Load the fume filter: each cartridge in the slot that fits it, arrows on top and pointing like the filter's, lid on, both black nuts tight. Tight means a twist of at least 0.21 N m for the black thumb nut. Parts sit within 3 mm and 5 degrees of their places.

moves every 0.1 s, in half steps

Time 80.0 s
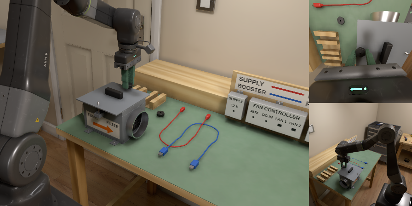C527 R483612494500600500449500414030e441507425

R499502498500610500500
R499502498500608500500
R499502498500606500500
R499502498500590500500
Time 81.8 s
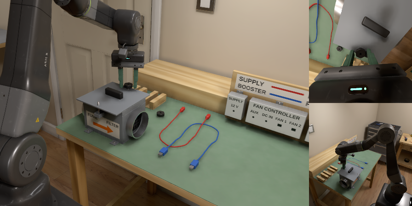C527 R483613494500600500400500497039e441507426

R499504498500408500500
R499500498500396500500
R499498498500392500500
R499498498500390500500
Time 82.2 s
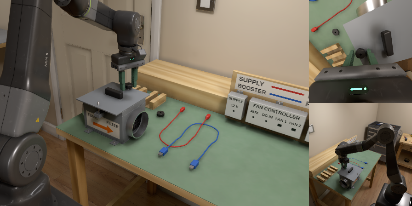C527 R483614494500600500429500429039e441508426

R501498497500390500500
R501498497500392500500
R499498498500392500500
R499498498500390500500
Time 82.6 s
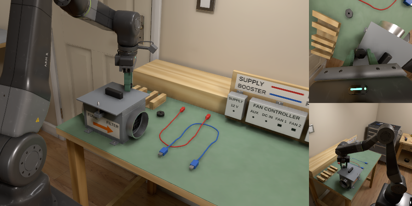C527 R483614494500600500505500400039e441508426

R499500498500390500500
R501500497500392500500
R501498497500392500500
R499498498500390500500
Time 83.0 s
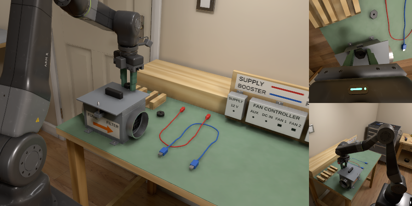C527 R483614494500600500577500436039e441508426

R499498498500390500500
R499498498500392500500
R499498498500392500500
R498500497500392500500
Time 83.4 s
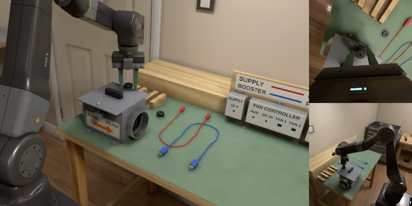C527 R483614494500600500599500515039e441508426

R498500497500390500500
R501498497500390500500
R501498497502392499500
R499498498502392499500
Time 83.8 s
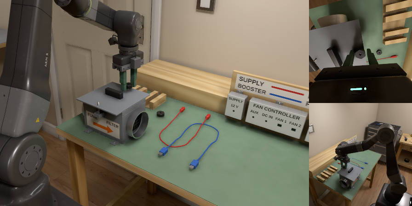C527 R483614494500600500556500583039e442508426

R499498498500390500500
R499498498500390500500
R501500497502392499500
R499498498502402499500
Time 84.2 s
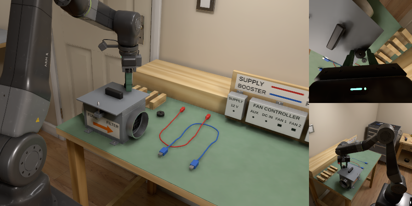C527 R483614494500600500476500597039e441508426

R499498498500418500500
R499498498500446500461
R501500497500476500500
hold
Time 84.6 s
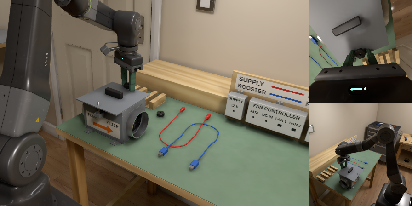C527 R483614494500600500438500578030e442508426

R499498498
hold
hold
R499498498500516500500
R499498498500542500500
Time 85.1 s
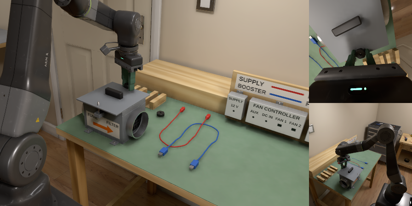C527 R483614494500600500442500581030e441508426

R499498498500570500500
R499498498500592500500
R499498498500604500500
R499498498500608500500
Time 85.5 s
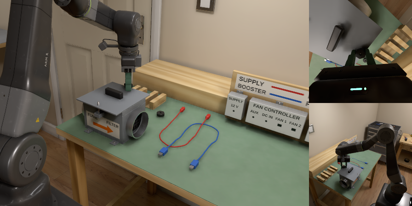C527 R483614494500600500503500600030e441508426

R499498498500610500500
R499498498500610500500
R499498498500610500500
R499498498500610500500
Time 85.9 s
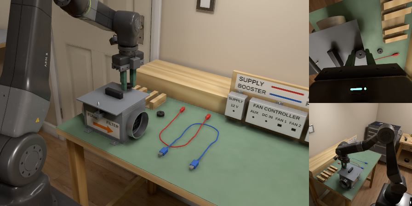C527 R483614494500600500576500565030e441508426

R499498498500608500500
R500498500500608500500
R500498500501610502500
R500498500501610502500
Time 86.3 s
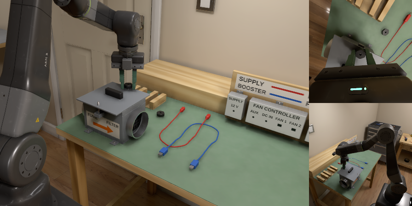C527 R483614494500600500599500487030e441508426

R500498500500608500500
R500498500500608500500
R500498500501610502500
R500498500500610500500
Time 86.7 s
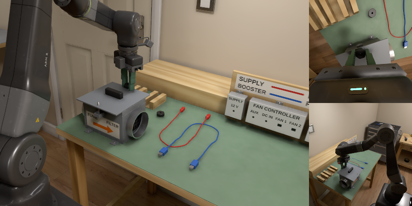C527 R483614494500600500557500418030e441508426

R500498500500610500500
R500498500502610499500
R500498500502608499500
R502498499502608499500
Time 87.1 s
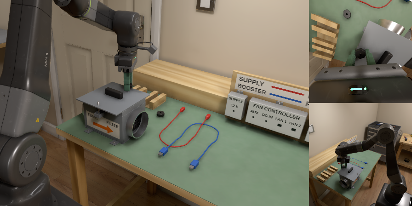C527 R483614494500600500478500402030e441508426

R502496499500610500500
R501496497502610499500
R499496498502610499500
R499496498500608500500
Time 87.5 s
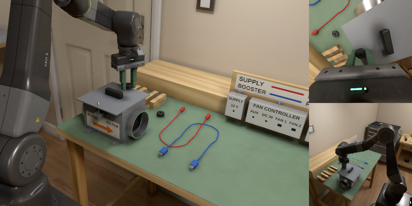C527 R483614494500600500413500451030e441508426

R499496498500598500500
R499496498502582499500
R499496498502556499500
R499496498500524500500
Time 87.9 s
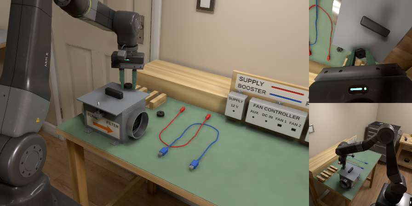C527 R483614494500600500400500510030e441508426

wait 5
R501494497
hold
hold
R499494498500500500510
hold
hold
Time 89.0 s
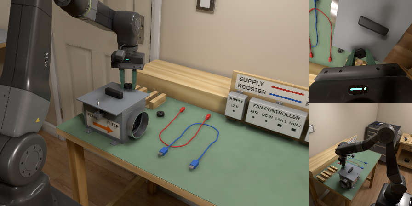C527 R483614494500600500401500512030e441508426

hold
hold
hold
R501500497500486500500
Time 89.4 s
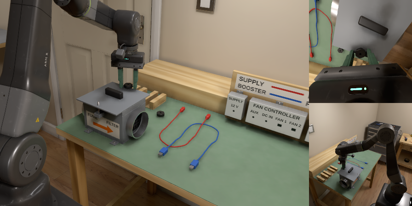C527 R483614494500600500401500512040e441508426

R501500497500460500500
R499500498500430500500
R499498498500408500500
R499498498500396500500
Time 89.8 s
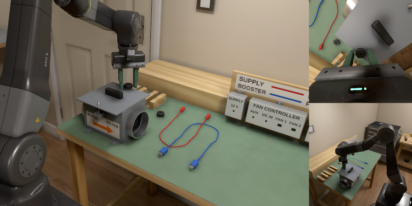C527 R483614494500600500407500464040e441508426

R501498497500392500500
R501498497500390500500
R499498498500390500500
R498500497500392500500
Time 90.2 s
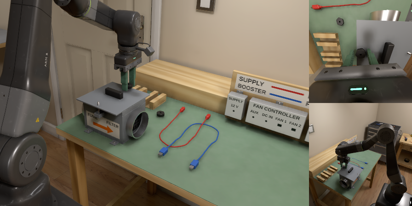C527 R483614494500600500464500407040e441508426

R498500497500392500500
R499498498500390500500
R499498498500390500500
R501498497500392500500
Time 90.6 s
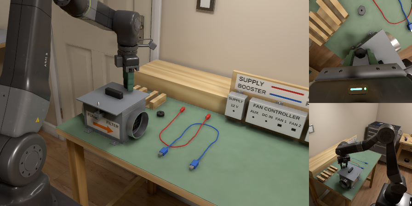C527 R483614494500600500545500411040e441507426

R501498497500392500500
R499498498500390500500
R499498498500390500500
R499498498500392500500
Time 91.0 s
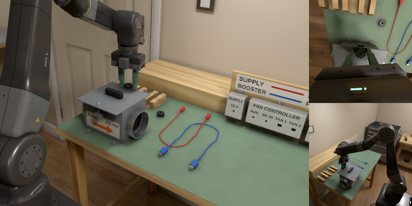C527 R483614494500600500596500473040e441507426

R499498498500392500500
R499500498500392500500
R501500497502390499500
R501498497502390499500
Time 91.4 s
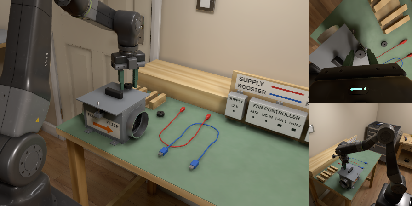C527 R483614494500600500585500553040e442508426

R499498498499392498500
R499498498499392498500
R499498498500390500500
R501498497500390500500
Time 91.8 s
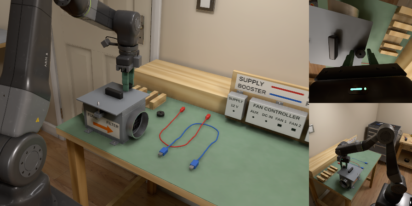C527 R483614494500600500517500598040e441508426

R499498498500392500500
R499498498500402500500
R499498498502418499500
R501500497502446499500
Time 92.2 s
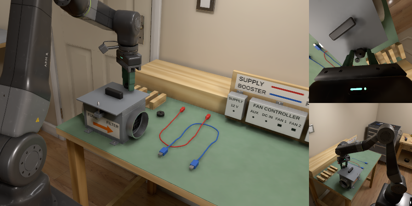C527 R483614494500600500447500585040e441508426

R501498497500476500500
R499498498
hold
R499500498500502500460
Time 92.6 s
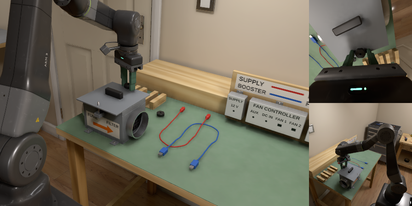C527 R483614494500600500438500578040e441508426

hold
hold
hold
hold
hold
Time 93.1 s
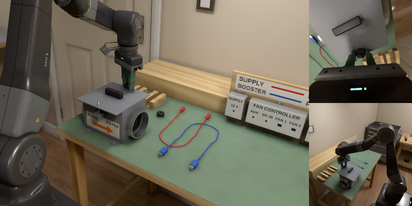C527 R483614494500600500438500579029e441508426

R499498498500514500500
R499498498500540500500
R499498498500570500500
R499498498500594500500
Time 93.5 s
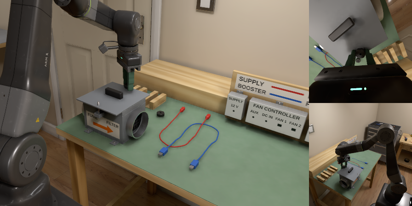C527 R483614494500600500464500593029e441508426

R499498498502604499500
R499498498502608499500
R499498498501608502500
R499498498501608502500
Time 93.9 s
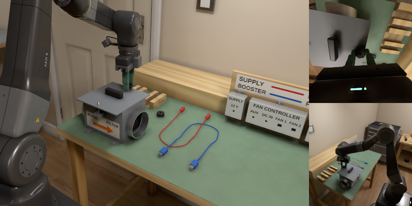C527 R483614494500600500543500590029e441508426

R499498498500610500500
R499498498500610500500
R499498498500608500500
R500496500500608500500
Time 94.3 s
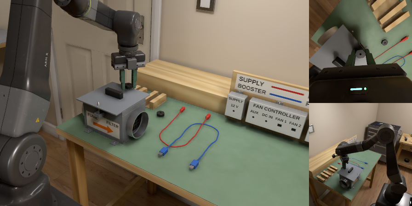C527 R483614494500600500596500529029e441508426

R500496500502610499500
R500496500502610499500
R500496500500610500500
R500496500500608500500
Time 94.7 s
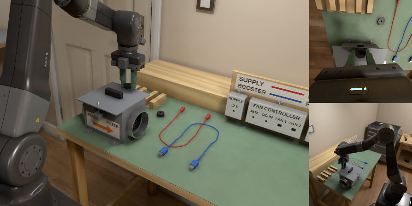C527 R483614494500600500586500448029e441508426

R499496498502608499500
R501496497502610499500
R499496498502610499500
R499496498500608500500
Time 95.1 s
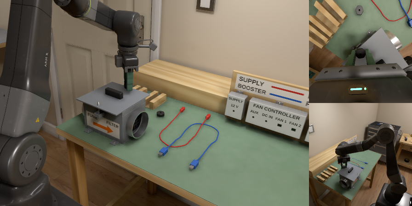C527 R483614494500600500519500402029e441508426

R499496498500608500500
R501496497500610500500
R501496497500610500500
R499496498500608500500
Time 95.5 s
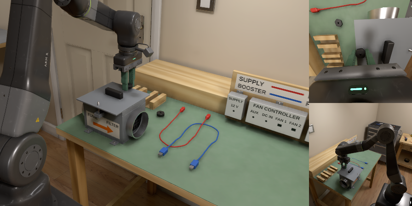C527 R483614494500600500440500420029e441508426

R499496498500608500500
R499496498500610500500
R499496498500600500500
R501496497500582500500
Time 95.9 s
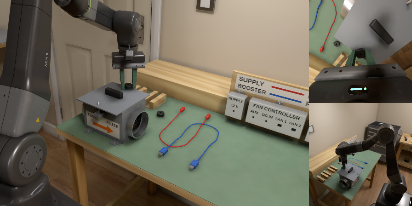C527 R483614494500600500401500487029e441508426

R501496497500554500500
R501496497500524500500
hold
hold
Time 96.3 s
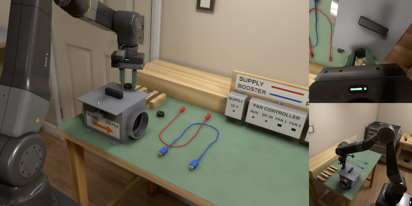C527 R483614494500600500401500512029e441508426

R499496498500500500510
hold
hold
hold
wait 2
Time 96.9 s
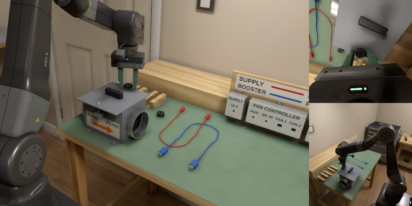C527 R483614494500600500401500512039e441507426

R501500497500496500500
R501500497500472500500
R499498498500444500500
R499498498500418500500
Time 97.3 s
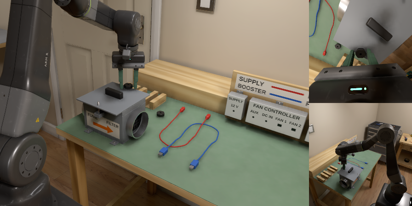C527 R483614494500600500402500482039e441508426

R499498498500400500500
R499498498500392500500
R499498498500390500500
R501498497500392500500
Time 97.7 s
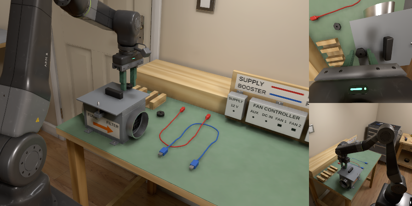C527 R483614494500600500446500416039e441508426

R501498497500392500500
R499500498500392500500
R499500498500390500500
R499498498500390500500
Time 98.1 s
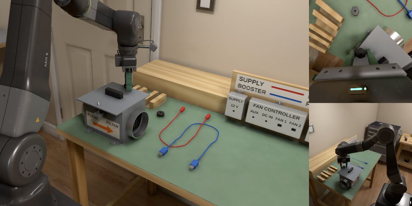C527 R483614494500600500526500403039e441508426

R501498497500392500500
R499498498500392500500
R499498498500392500500
R499498498500390500500
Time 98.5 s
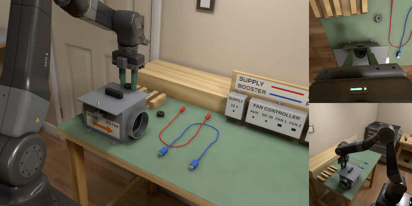C527 R483614494500600500589500454039e441508426

R501498497500390500500
R501498497500392500500
R499500498500392500500
R498500497500390500500
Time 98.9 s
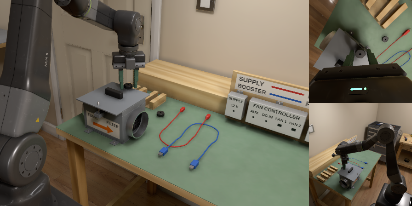C527 R483614494500600500594500535039e442508426

R499498498500390500500
R499498498502392499500
R499498498502392499500
R499498498500392500500
